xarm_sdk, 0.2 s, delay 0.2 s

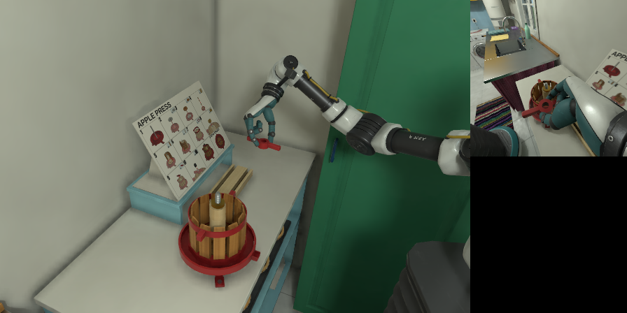R 469 -451 1201, -24 56 -79, 92 39 0, 15, tips 15 25 124, 16 67 125, 6 44 68, -9 40 61, -19 36 57. Base. Camera 515 450 1727, 3 -84 -55, -100 -6 3
arm.set_servo_cartesian([469.3, -451.2, 1201.3, -179.8, -37.4, 112.7])
arm.set_gripper_position(133)
arm.move_thumb(15.2, 25.5, 124.3)
arm.move_index(16.1, 67.3, 125.3)
arm.move_middle(6.1, 43.6, 68.3)
arm.move_ring(-9.4, 39.8, 61.0)
arm.move_little(-19.3, 36.3, 56.8)
base.move(0.0, 0.0, 0.0)

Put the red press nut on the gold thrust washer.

arm.set_servo_cartesian([538.6, -386.2, 1160.1, -179.6, -37.3, 105.1])
arm.set_gripper_position(5)
arm.move_thumb(17.1, 46.3, 118.2)
arm.move_index(18.4, 47.2, 119.2)
arm.move_middle(6.0, 43.7, 68.9)
arm.move_ring(-9.6, 40.0, 60.5)
arm.move_little(-18.8, 37.1, 56.4)
